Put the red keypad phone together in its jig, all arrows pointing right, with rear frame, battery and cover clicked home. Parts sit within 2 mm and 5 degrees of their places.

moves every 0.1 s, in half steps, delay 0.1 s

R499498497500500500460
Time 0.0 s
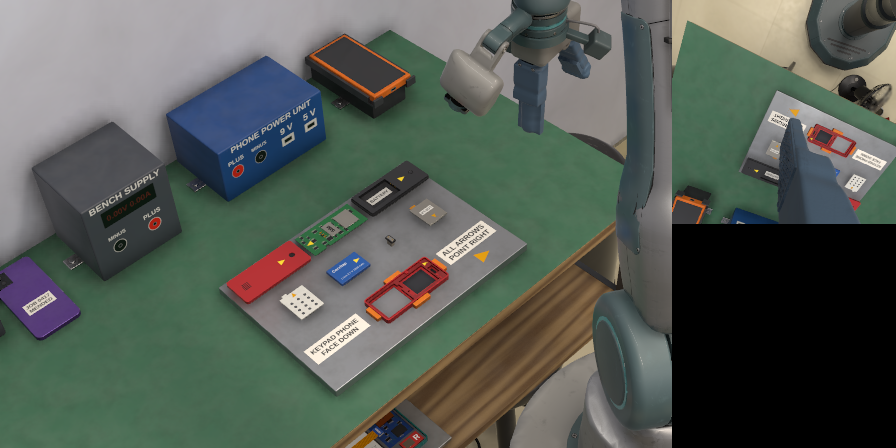C545 R543729515500600499436500423090e554604442

R494500495500500500460
R484506492498502499460
R467516486496502496466
R447528480494502495500
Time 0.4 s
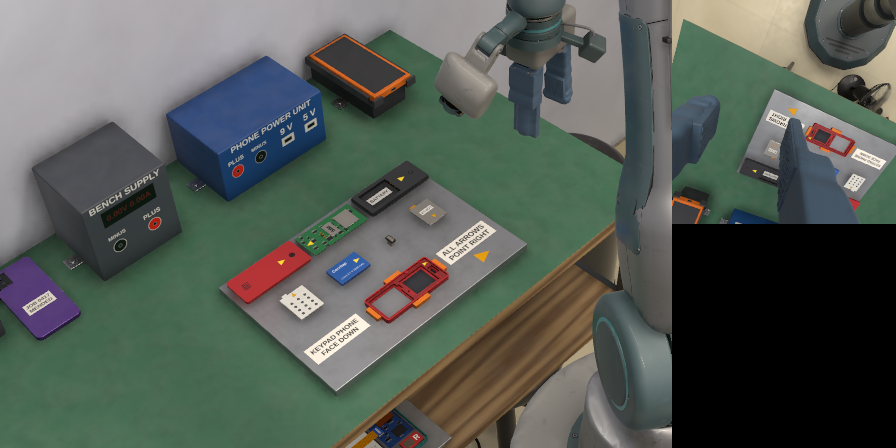C545 R539731514502600497435499424050e552605444

R429538476492504494500
R416544471489504495500
R409548467488504494500
R405550466488504494500
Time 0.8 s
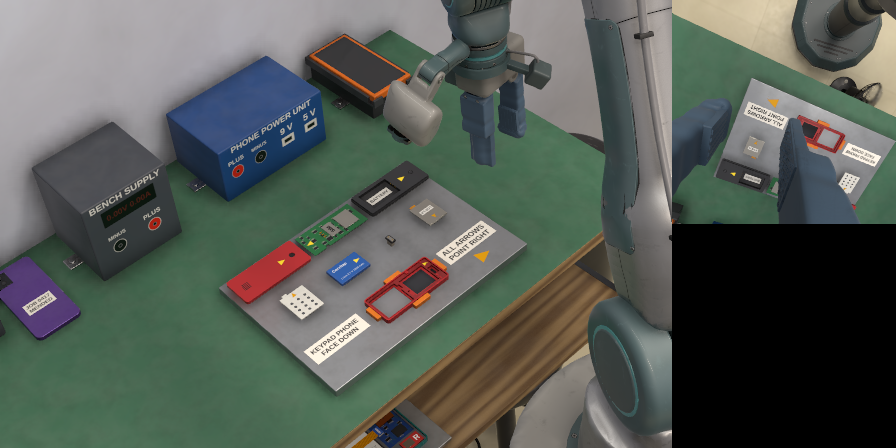C545 R523740509507599490433497425046e542609450

R405550466488506494500
R407550466488506494500
R407550466488506494500
R407550466488504494500
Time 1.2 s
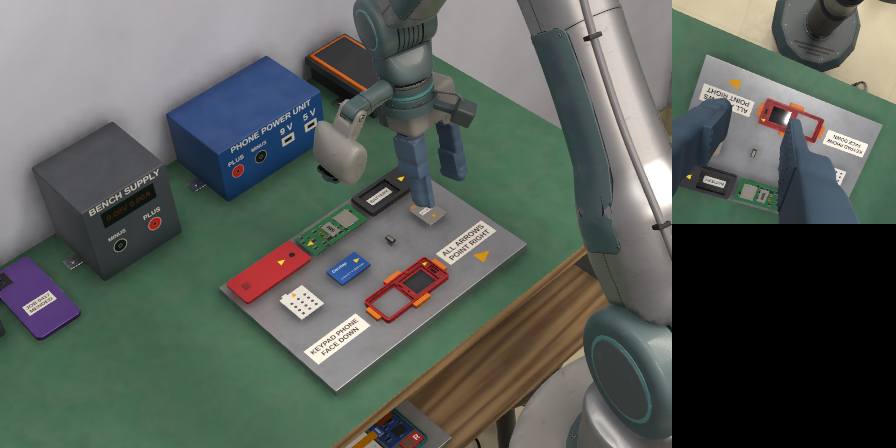C545 R504751502512597481430495429046e528618457

R407550466488504494500
R406550468489504495500
R407550466488504496500
R407550466487504495500
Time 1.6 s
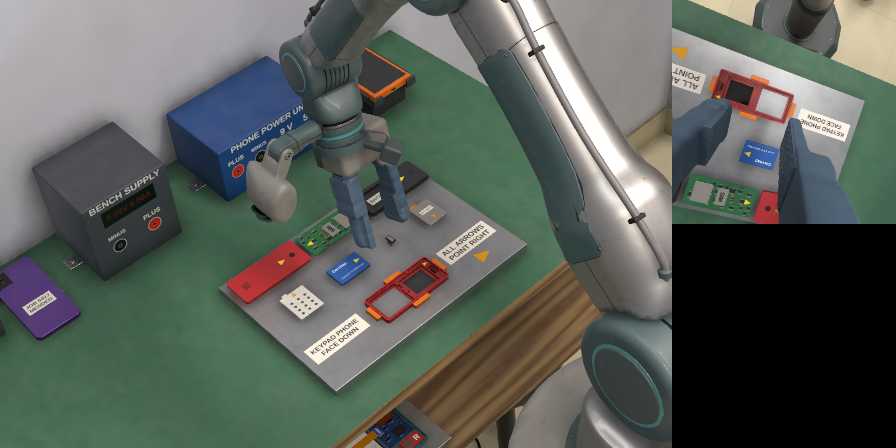C545 R485761496517595473428493431046e513630462

R408552469487504495500
R408554469487504495500
R424552473490504497500
R447544480492504498500
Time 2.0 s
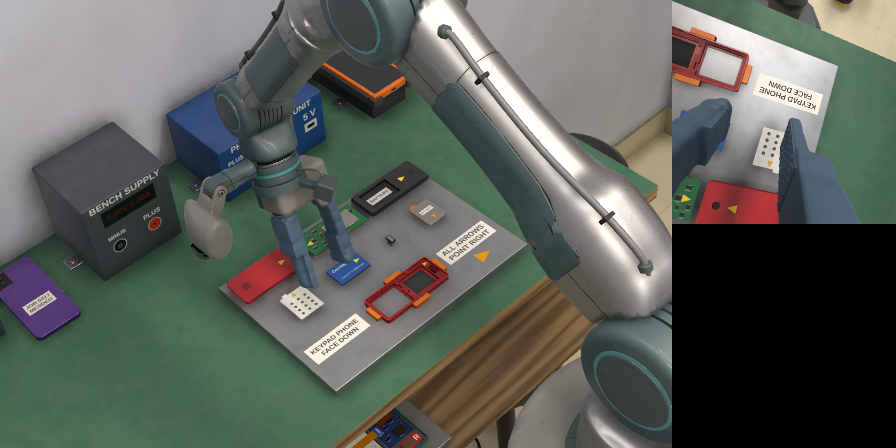C545 R466773490521591464426490434046e500645465

R472528488
hold
hold
hold
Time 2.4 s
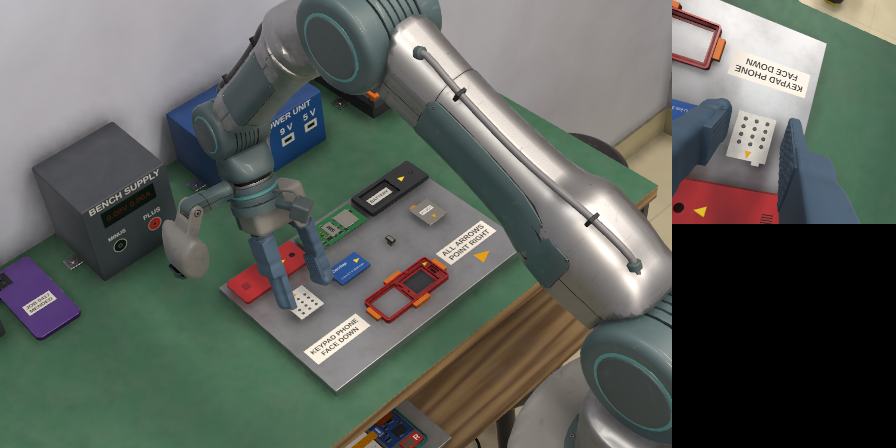C545 R463777488520590462425489435046e497650466

hold
hold
hold
R501496498
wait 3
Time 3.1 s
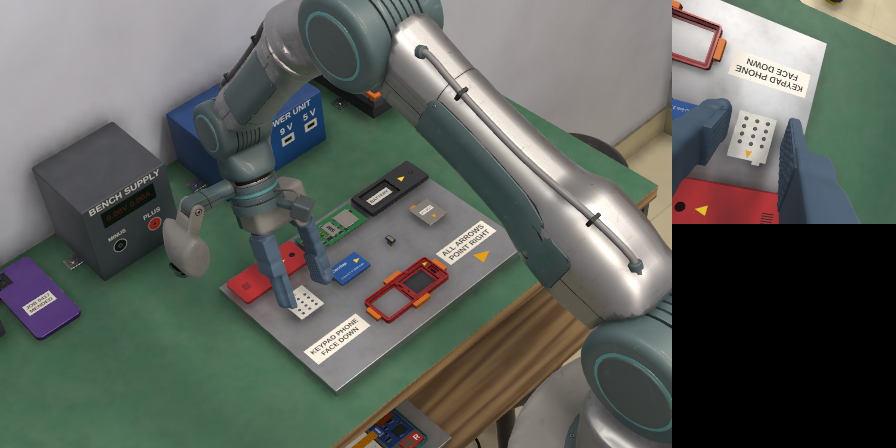C545 R463776489520590462425489435046e497649466

R504508497501500498500
R505520498
R504526500499500497500
R502522501
R503518499
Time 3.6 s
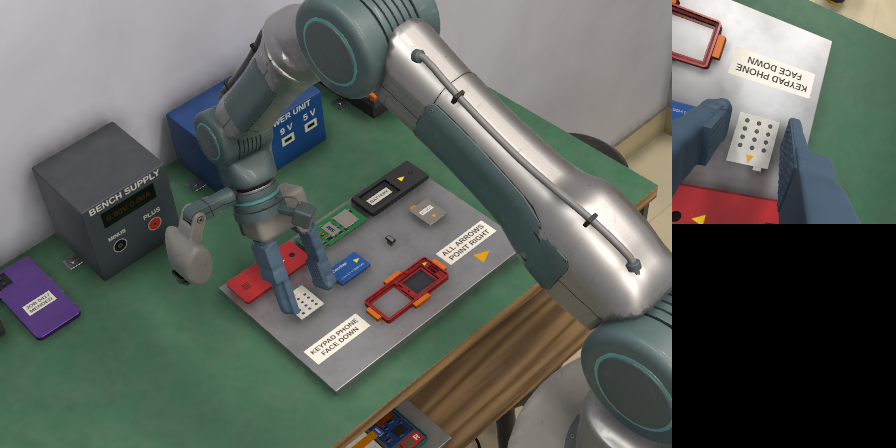C545 R463781489522590461425490435046e495653467

R503510499
R503504499
hold
hold
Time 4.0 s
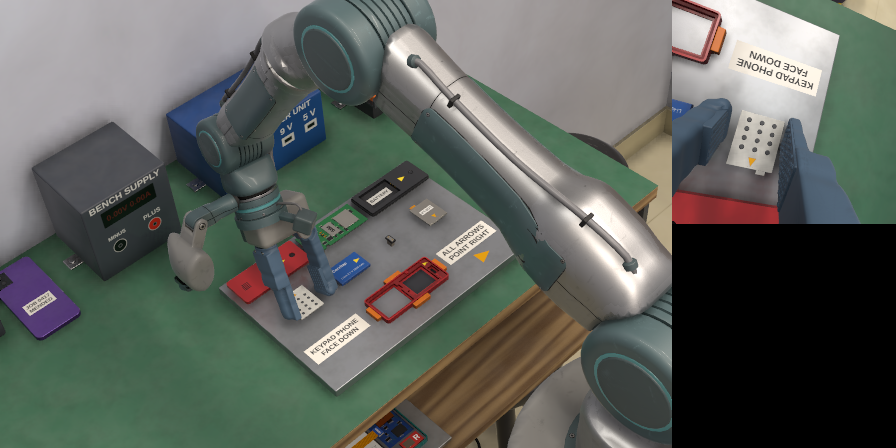C545 R464783489522590461425490435046e495654468

hold
R501496498502500501490
hold
hold
hold
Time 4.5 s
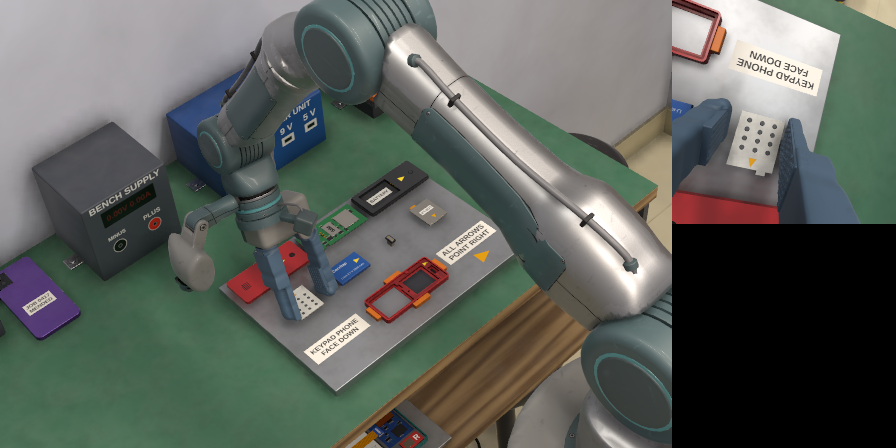C545 R464783489521590462425490435040e495654467

hold
hold
R501490498
R503478499
R507466499500510500500
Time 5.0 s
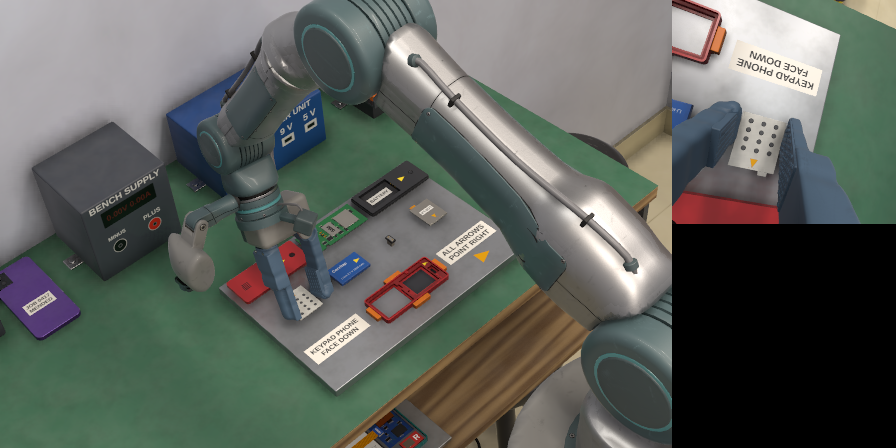C545 R464782489521590462425490435038e496653467

R515460501500526500500
R523466503499542502500
R529480506499554502500
R530492506500560500500
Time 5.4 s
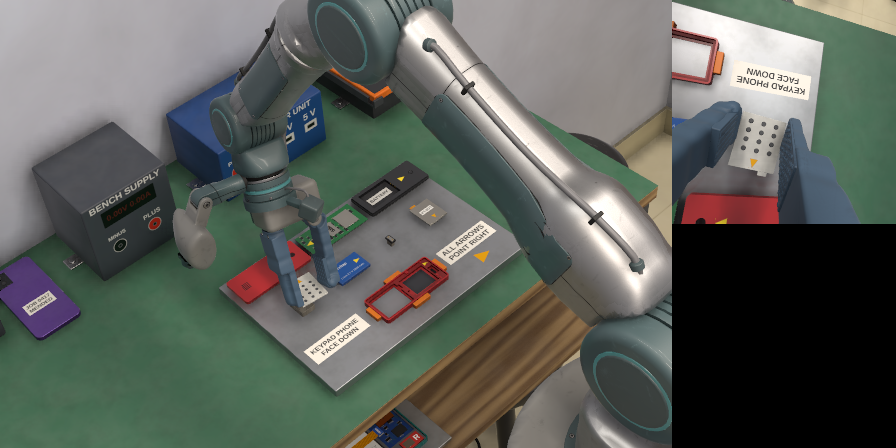C545 R467775489512590458413490452038e503646469

R532498507500562500500
R532496507500560500500
R534498508499560502500
R535496511500560500500
